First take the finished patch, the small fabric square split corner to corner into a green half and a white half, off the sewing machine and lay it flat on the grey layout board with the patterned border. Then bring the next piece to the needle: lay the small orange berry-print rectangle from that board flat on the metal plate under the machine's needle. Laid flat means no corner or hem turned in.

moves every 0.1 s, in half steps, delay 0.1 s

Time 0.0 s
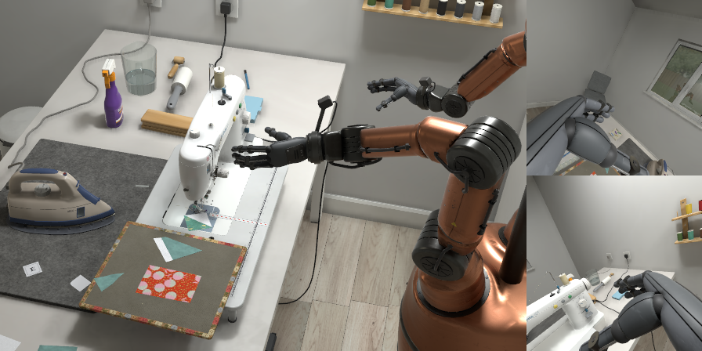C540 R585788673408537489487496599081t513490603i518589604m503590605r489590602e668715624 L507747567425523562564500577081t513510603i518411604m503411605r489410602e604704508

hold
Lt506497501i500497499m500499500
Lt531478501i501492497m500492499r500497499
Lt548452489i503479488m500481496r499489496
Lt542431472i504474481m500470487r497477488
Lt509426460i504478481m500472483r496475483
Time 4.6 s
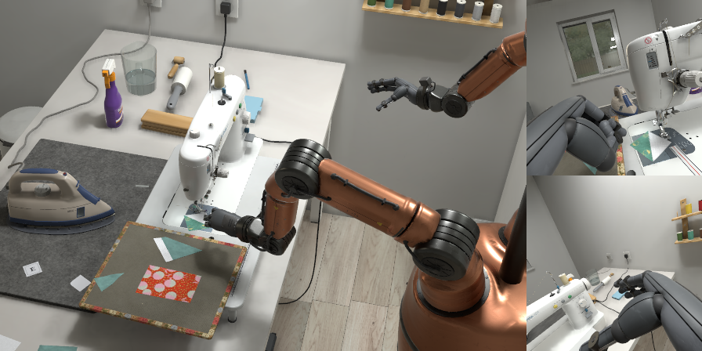C540 R585788673408537489487496599081t513490603i518589604m503590605r489590602e668715624 L484844613467567566590543502000t518463567i515460605m506464562r492466556e534755556

L474530531495512504500
L464542544492516507500
L462544551491518505500
L467540544491518505500
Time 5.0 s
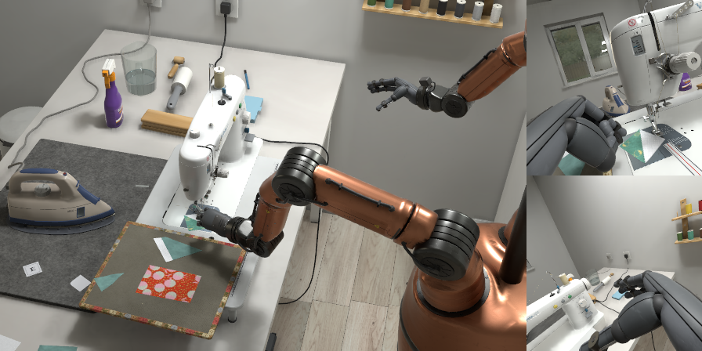C540 R585788673408537489487496599081t513490603i518589604m503590605r489590602e668715624 L477852621472569566589545490000t518463567i515460605m506464562r492466556e532765561

L473534533494516505500
L481534524495510504500
L489534518
L494530511
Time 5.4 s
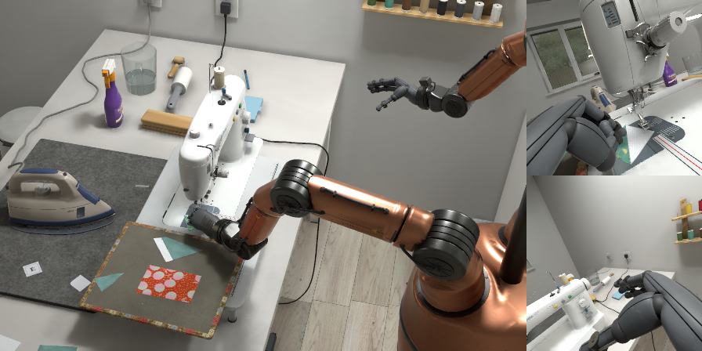C540 R585788673408537489487496599081t513490603i518589604m503590605r489590602e668715624 L473860627475571566586547481000t518463567i515460605m506464562r492466556e532775563

L497520505
L500514500
hold
L500514500
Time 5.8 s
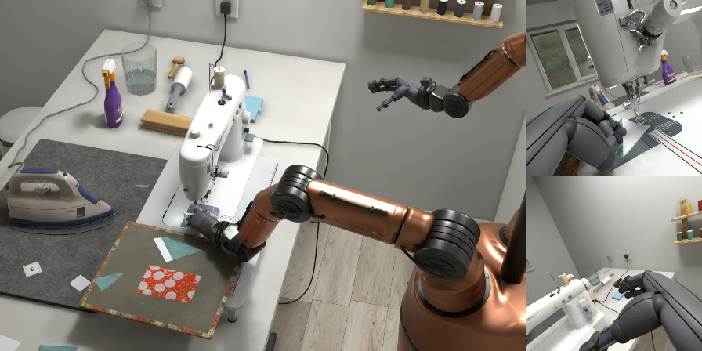C540 R585788673408537489487496599081t513490603i518589604m503590605r489590602e668715624 L472862628475570567586548482000t518463567i515459605m506464562r492466556e532778564

Li500502499
L504512499
L517508496
L534504494i499503499
L553502491500496497500
